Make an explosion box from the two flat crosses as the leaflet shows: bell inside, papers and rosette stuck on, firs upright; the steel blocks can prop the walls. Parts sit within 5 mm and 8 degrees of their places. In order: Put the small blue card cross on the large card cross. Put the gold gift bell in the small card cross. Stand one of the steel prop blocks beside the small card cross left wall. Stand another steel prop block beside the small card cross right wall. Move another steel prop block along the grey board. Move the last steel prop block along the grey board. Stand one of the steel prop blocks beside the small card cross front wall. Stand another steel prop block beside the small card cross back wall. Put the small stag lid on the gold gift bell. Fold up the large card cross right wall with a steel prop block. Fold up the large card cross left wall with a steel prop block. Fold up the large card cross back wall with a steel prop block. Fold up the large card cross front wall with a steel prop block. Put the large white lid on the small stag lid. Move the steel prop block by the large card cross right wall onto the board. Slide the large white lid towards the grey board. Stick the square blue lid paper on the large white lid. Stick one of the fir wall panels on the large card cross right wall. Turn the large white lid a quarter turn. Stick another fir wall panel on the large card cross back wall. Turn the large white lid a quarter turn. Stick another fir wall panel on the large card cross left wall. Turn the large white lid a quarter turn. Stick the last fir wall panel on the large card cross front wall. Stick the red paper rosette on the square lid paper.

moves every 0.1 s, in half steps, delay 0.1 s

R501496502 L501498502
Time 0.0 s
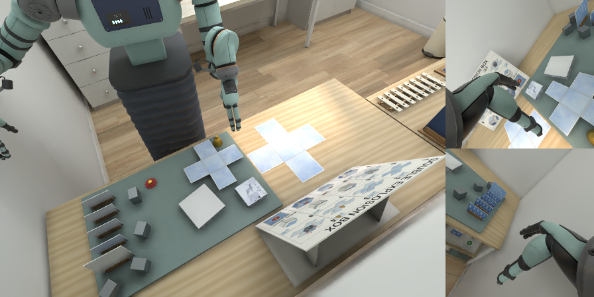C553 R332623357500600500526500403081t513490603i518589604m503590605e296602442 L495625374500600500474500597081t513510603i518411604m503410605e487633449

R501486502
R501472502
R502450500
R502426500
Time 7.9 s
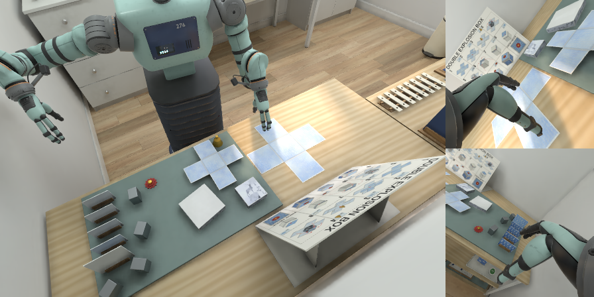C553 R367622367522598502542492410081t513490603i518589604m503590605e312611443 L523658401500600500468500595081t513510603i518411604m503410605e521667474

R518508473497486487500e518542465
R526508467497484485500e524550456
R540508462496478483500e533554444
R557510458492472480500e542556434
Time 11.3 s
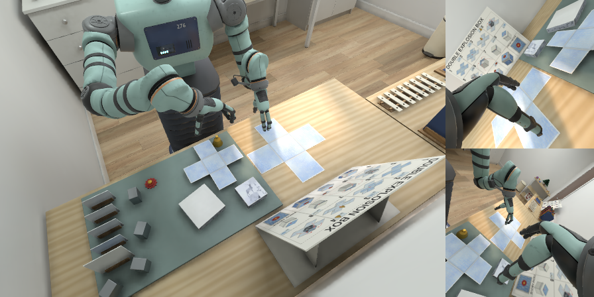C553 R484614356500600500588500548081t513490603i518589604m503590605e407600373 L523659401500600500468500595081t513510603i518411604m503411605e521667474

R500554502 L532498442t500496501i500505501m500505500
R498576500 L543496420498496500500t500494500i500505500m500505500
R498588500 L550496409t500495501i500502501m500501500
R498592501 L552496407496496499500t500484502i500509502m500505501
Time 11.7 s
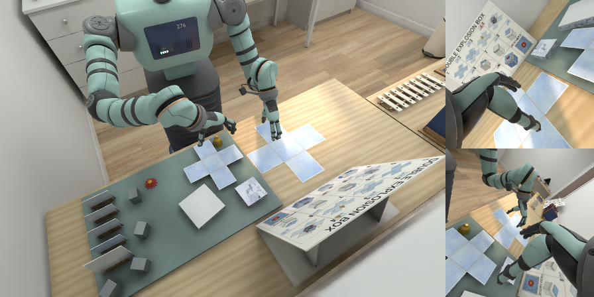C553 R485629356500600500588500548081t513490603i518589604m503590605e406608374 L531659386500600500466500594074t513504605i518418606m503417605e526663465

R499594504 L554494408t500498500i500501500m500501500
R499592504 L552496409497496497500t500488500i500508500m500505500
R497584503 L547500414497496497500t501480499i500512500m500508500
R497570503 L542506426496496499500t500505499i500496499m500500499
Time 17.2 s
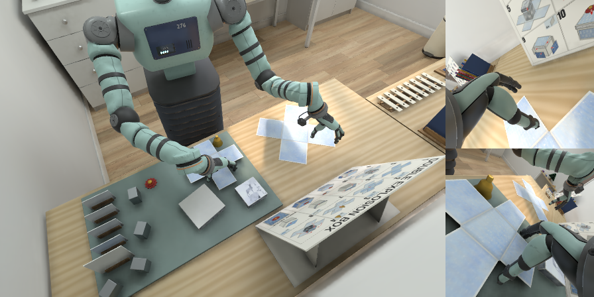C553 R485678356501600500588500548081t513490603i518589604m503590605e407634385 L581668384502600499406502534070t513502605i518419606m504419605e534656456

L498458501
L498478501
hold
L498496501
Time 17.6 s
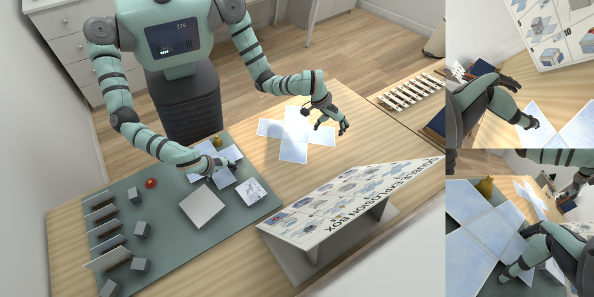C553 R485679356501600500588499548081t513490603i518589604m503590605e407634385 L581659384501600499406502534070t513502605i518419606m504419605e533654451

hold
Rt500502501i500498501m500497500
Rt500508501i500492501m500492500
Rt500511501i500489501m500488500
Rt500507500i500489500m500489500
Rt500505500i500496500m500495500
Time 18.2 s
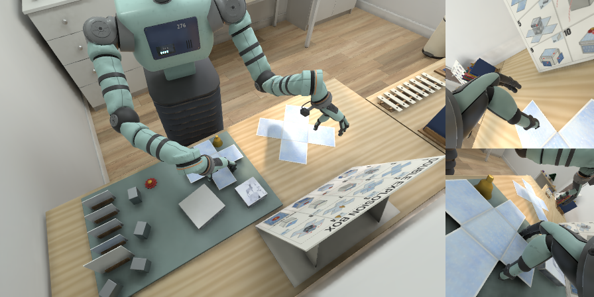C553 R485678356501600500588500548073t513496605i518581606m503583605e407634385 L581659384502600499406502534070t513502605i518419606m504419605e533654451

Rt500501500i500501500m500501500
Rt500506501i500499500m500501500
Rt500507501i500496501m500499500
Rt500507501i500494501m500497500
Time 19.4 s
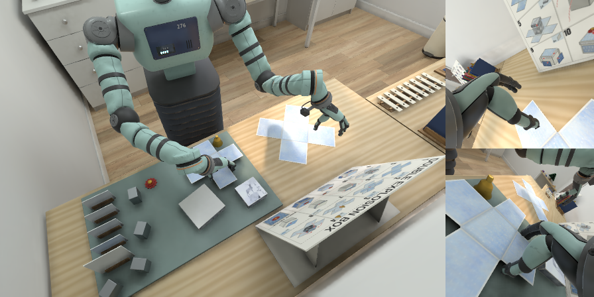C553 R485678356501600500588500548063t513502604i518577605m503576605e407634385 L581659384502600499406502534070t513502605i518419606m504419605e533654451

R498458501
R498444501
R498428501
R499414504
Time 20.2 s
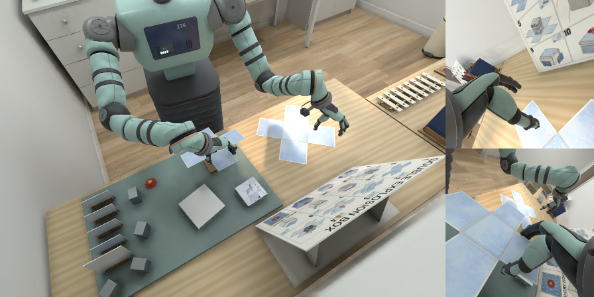C553 R487650356501600500589500546062t513502604i518578605m503576605e405623379 L581659384502600499406502534070t513502605i518419606m504419605e533654451

R539478519500558500500
R545484521500560498500
R548484523500558498500e525500508
R544486523500552498500
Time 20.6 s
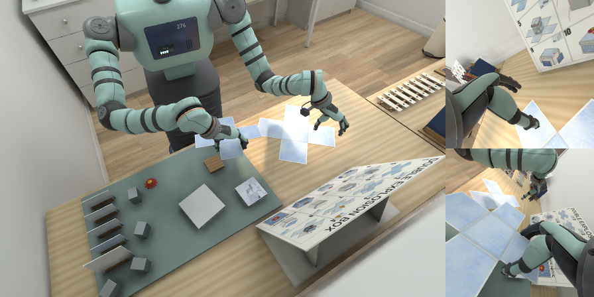C553 R496645360500600500600500506062t513502604i518578605m503576605e406621378 L581659384502600499406502534070t513502605i518419606m504419605e533654451

R533490518500540500500
R520492513500524500500
R507494506498512500500
hold
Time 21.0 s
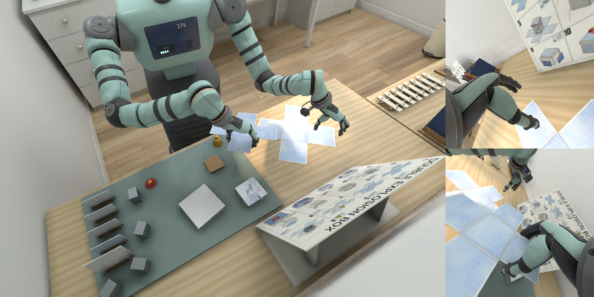C553 R504643364500600500597500476062t513502604i518578605m503576605e411620379 L581659384502600499406502534070t513502605i518419606m504419605e533654451

R496496501500500498500
hold
R498498501 B500501500
B499507500
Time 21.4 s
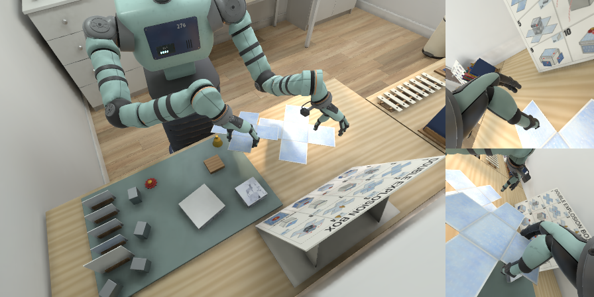C553 R504643364501600500597499475062t513502604i518578605m503576605e411620380 L581659384502600499406502534070t513502605i518419606m504419605e533654451

B497518500
B495530500
B493542500
B491551500
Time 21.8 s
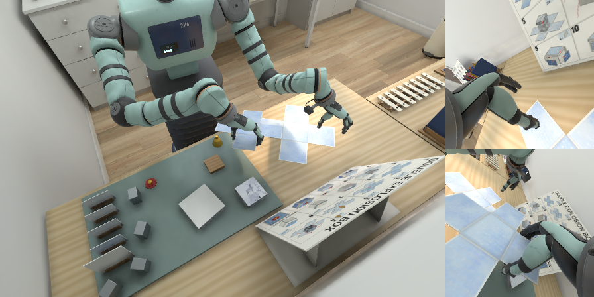C553 R509643367502600500597499475062t513502604i518578605m503576605e418620383 L586658387502600500406502534070t513502605i518419606m504419605e540654455

B490557500
B490560500
B490561500
B490558500
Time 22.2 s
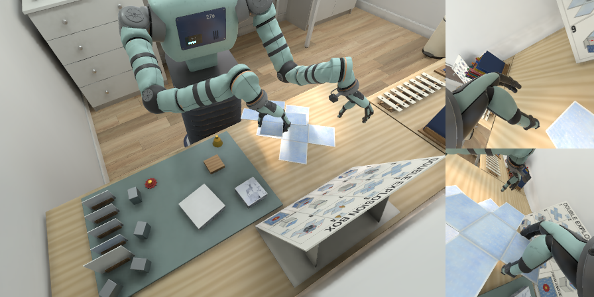C553 R532643379501600500597499475062t513502604i518578605m503576605e440620395 L610659400502600499406502534070t513502605i518419606m504419605e562654467

B491553500
B493545500
R492496498500500500500 B494535500
B496523500
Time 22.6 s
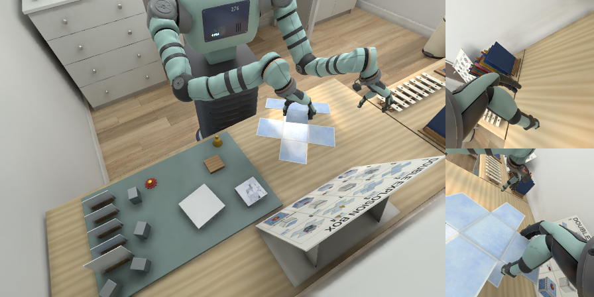C553 R554643391500600500597499475062t513502604i518578605m503576605e460620406 L631659411501600499406501534070t513502605i518419606m504419605e582654478

B498510500
hold
R492496500
hold
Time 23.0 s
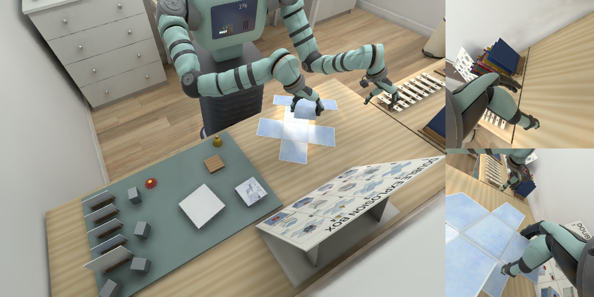C553 R558643393500600500597500475062t513502604i518578605m503576605e465620409 L636659414502600499406502534070t513502605i518419606m504419605e587654481

hold
hold
hold
hold
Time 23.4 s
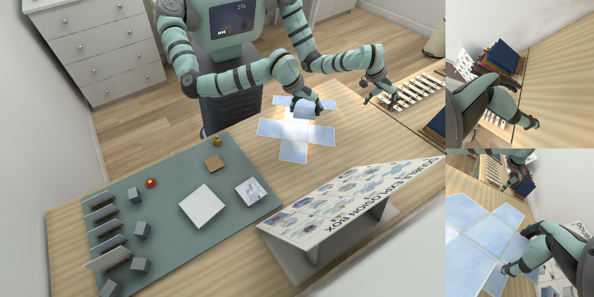C553 R558643393500600500597500475062t513502604i518578605m503576605e466620409 L636659414501600499406502534070t513502605i518419606m504419605e588654481

hold
R496514501
R496534501
R496556501
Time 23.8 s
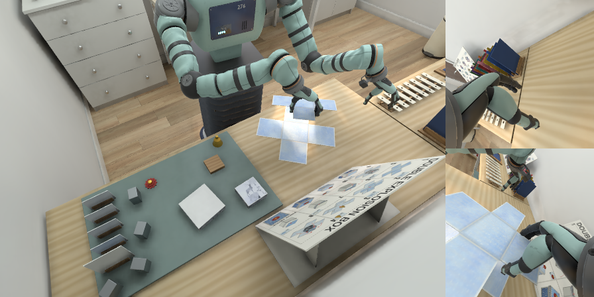C553 R558644393501600500597499475062t513502604i518578605m503576605e466621409 L635659414502600499406502534070t513502605i518419606m504419605e588654481

R494570501
R494558501 L498496501
R494536501
R496516501
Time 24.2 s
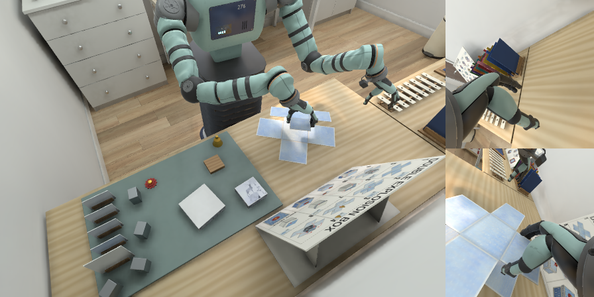C553 R557657393500600500597500475062t513502604i518578605m503576605e464628412 L636659414502600499406502534070t513502605i518419606m504419605e588654481

hold
Rt502505501i499495501
hold
hold
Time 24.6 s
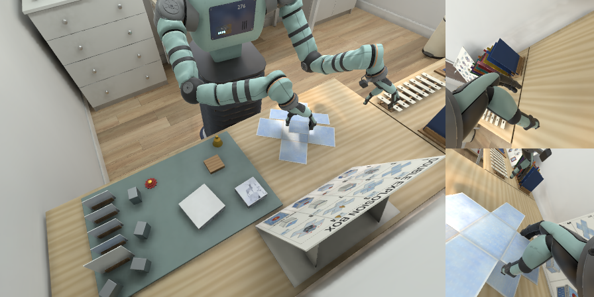C553 R557660393500600500597500475062t513502605i518578605m503576605e464629413 L636659414502600499406502534070t513502605i518419606m504419605e588654481

hold
hold
R498516501
R498536501t499506500
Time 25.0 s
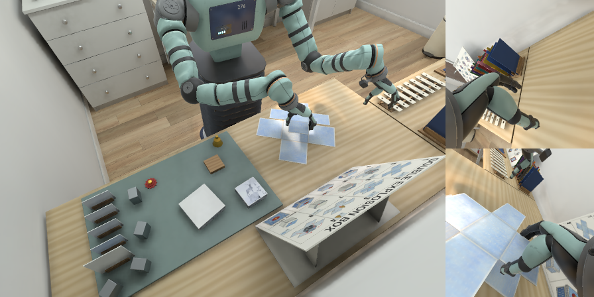C553 R557660393500600500597500475063t514501605i517578606m503576605e464629413 L636659414502600499406502534070t513502605i518419606m504419605e588654481

R498544501
R498548501
R500544502500500500500
R498540501
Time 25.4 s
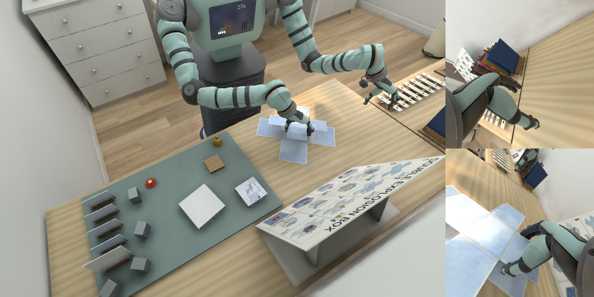C553 R557670393500600500597500475063t513502605i517578606m503576605e464634415 L636659414502600499406502534070t513502605i518419606m504419605e588654481

R498532501
R498526501
R498522501
R498516501
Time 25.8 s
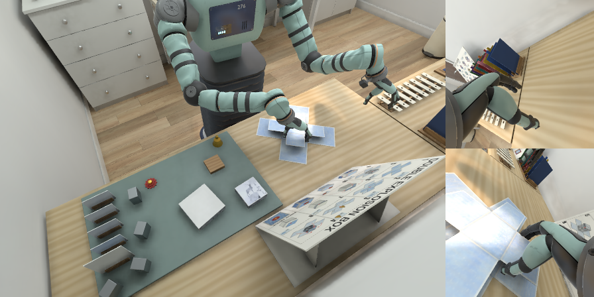C553 R557678393500600500597500475063t513502605i517578606m503576605e464637418 L636659414502600499406502534070t513502605i518419606m504419605e588654481

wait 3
Rt500503500i500497500
Rt499500500i500499500
Rt500499500i500501500m500501500
Rt500498500i500502500m500502500
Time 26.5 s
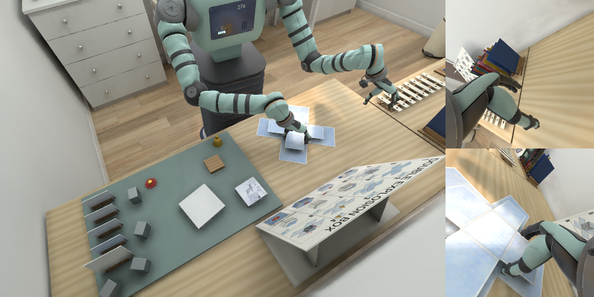C553 R557680393500600500597500475064t513501604i517578605m503576605e464638418 L636659414502600499406502534070t513502605i518419606m504419605e588654481

Rt500498500i500503500m500503500
R498494501t500497500i500503500m500504500
R498484501t500492499i500508499m500510500
R498476501t500491499i500507499m500511500
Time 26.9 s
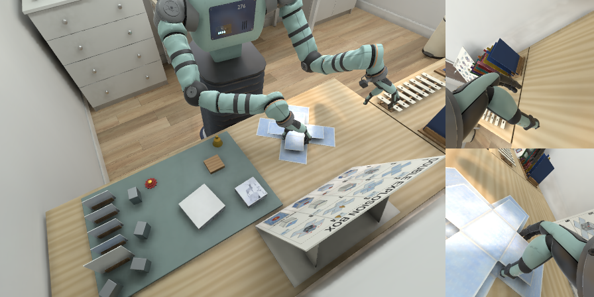C553 R557680393500600500597500475071t513498604i518582605m503579605e464637418 L636659414502600499406502534070t513502605i518419606m504419605e588654481

R498468501
R498458501
R498438501
R498424501
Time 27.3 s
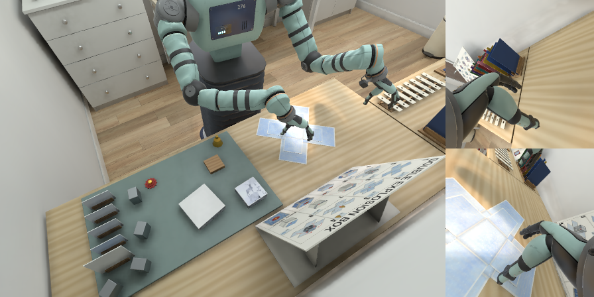C553 R557672393500600500597500475081t513490603i518589604m503589605e464635416 L636659414502600499406502534070t513502605i518419606m504419605e588654481

R498436501
R498456501
R498478501
R498492501
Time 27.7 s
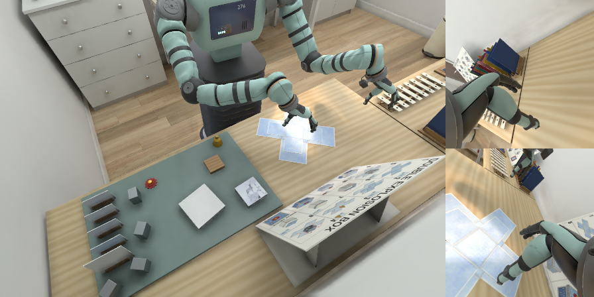C553 R557661393500600500597500475081t513489603i518589604m503589605e464630413 L636659414502600499406502534070t513502605i518419606m504419605e588654481

hold
R498496501
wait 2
R483490502t500502501i500495501m500497500
R465486502500498500500t500508501i500489501m500492500
R440488501500486500500t500511501i500486501m500488500
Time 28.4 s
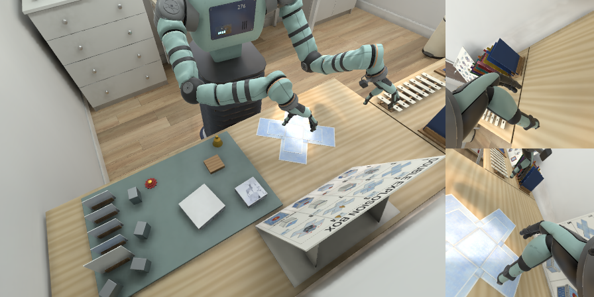C553 R556660393500600500597500475081t513490603i518588605m503589605e463630413 L636659414502600499406502534070t513502605i518419606m504419605e588654481

R418492499500472500500t500512501i500488500m500488500
R400496499502466500500i500490500m500488500
R389496501502466500500t500506499i500496500m500494500
R385496500501468502500t500503498i500497500m500495500
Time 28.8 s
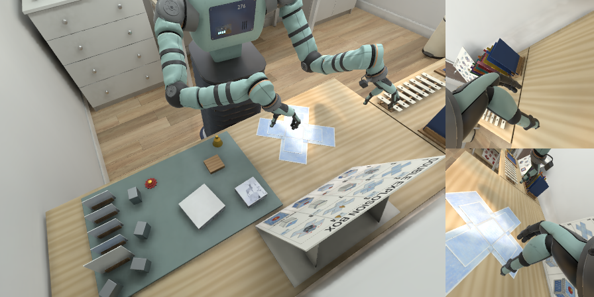C553 R540659393501600500600499491058t513503606i518572606m503575605e447631410 L636659414502600499406502534070t513502605i518419606m504419605e588654481

R387498501501468502500t500504500i500500499m500499500
R387498501502468500500t500501500i500495499m500496499e415500513
R385496500502466500500t500501500i500499500m500498500e418496518
R385496500501466502500t500503499m500498500e422488519
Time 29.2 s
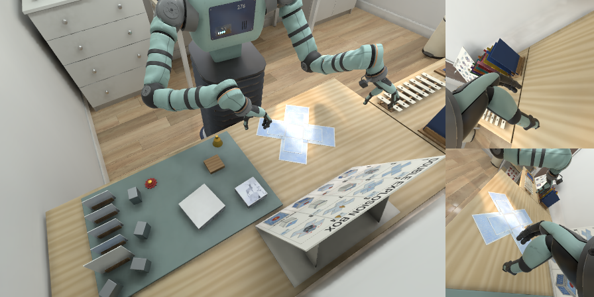C553 R515658393501600499599500515051t513507605i518569605m503571605e426631412 L636659414502600499406502534070t513502605i518419606m504419605e588654481

R389496501501468502500t500503500
R395498500502470500500i500498500m500499500
R408498499502472500500i501500500
R432498501501480502500t500501500i500501500
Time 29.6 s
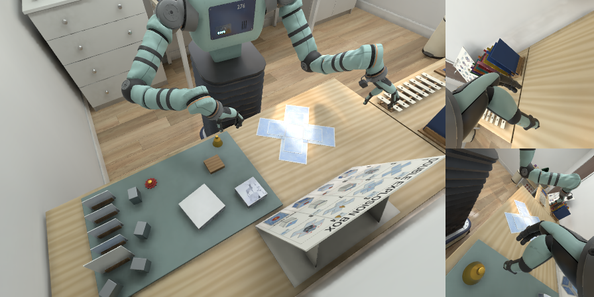C553 R491658393501600499592500539047t513509605i518568605m503569605e409628417 L635659414502600499406502534070t513502605i518419606m504419605e588653481

R457496500501488502500i500501500
R479496501
hold
hold
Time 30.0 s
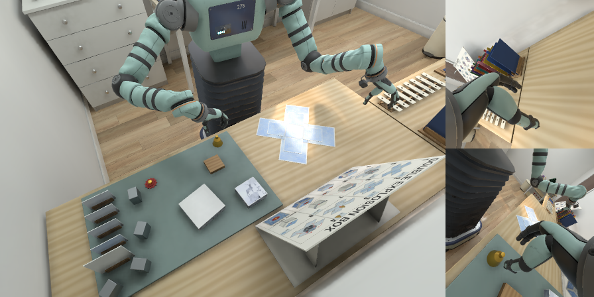C553 R481658393500600500588500548046t513510605i518568605m503568605e402626420 L635659414502600499406502534070t513502605i518419606m504419605e588653481

hold
hold
R500498502
hold
R501498502
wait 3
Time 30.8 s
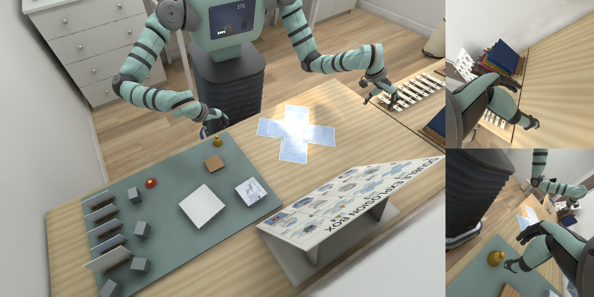C553 R481658393500600500588500548046t513510605i518568605m503568605e403625420 L635659414502600499406502534070t513502605i518419606m504419605e588653481

R500514502
R501532504498498500500
R501546506
R501554506
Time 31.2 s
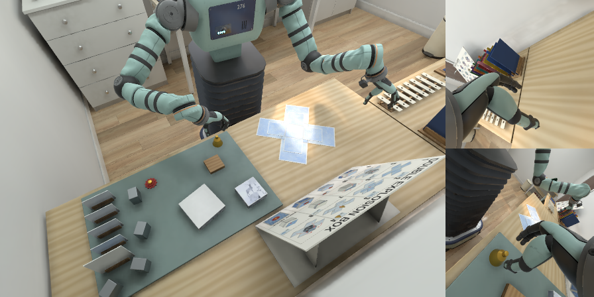C553 R481663393500600500587500549046t513510605i518568605m503568605e403628421 L635659414502600499406502534070t513502605i518419606m504419605e588653481

R499548504
R500538502
R500528502
R500518502
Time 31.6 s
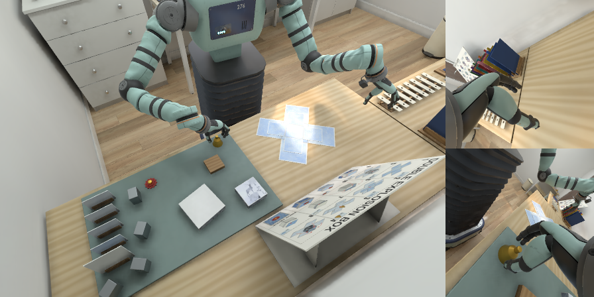C553 R481674393500600500587500549046t513510605i518568605m503568605e404634423 L635659414502600499406502534070t513502605i518419606m504419605e588653481

R500508502
hold
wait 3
Rt500503500i500497500m500497500
Rt500508500i500492500m500492500
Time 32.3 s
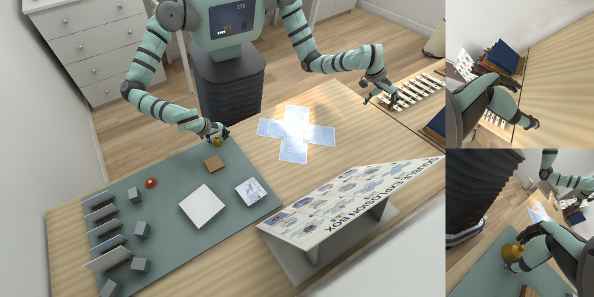C553 R481676393500600500587500549046t513510605i518568605m503568605e405635424 L635659414502600499406502534070t513502605i518419606m504419605e588653481

Rt500512500i500488500m500488500
Rt500512500i500488500m500488500
Rt500503500i500497500m500498500
Rt500503499i500498499m500500499
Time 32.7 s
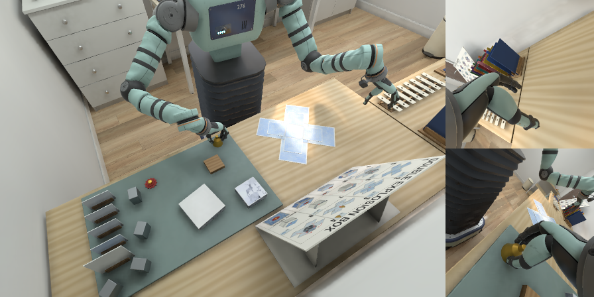C553 R481676393500600500587500549027t513519605i518558606m503558605e405635424 L635659414502600499406502534070t513502605i518419606m504419605e588653481

Rt500508498i500496499m500499499
Rt501510497i500494498
Rm500497499
Rt501510498i499492498m500495499
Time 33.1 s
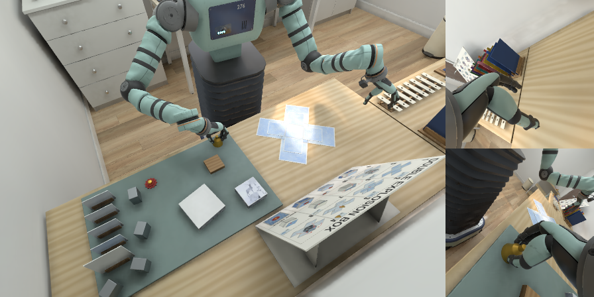C553 R481676393500600500587500549025t513521604i518558605m503558605e405635424 L635659414502600499406502534070t513502605i518419606m504419605e588653481

hold
hold
R500486502
R500474502e501496494
